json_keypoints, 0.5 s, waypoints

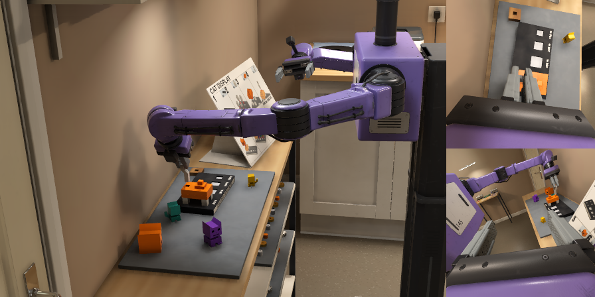R 326 -219 273, 15 99 -7, 97 -17 -19, 94. L 625 243 149, -9 -59 -80, -99 15 0, 11. Base. Camera 260 1917 893, 13 -91 -38, -99 -13 -4
{"right": {"points": [307.6, -337.6, 281.7, 270.9, -209.9, 283.9, 381.3, -228.7, 262.8]}, "left": {"points": [635.8, 313.5, 246.0, 609.4, 245.6, 149.4, 640.1, 240.8, 149.3]}, "base": [0.0, 0.0, 0.000]}

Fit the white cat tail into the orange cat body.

{"right": {"points": [307.5, -337.5, 281.8, 270.8, -209.8, 284.0, 381.2, -228.6, 262.8]}, "left": {"points": [636.2, 313.7, 237.8, 615.0, 245.2, 141.0, 635.0, 242.1, 140.9]}}
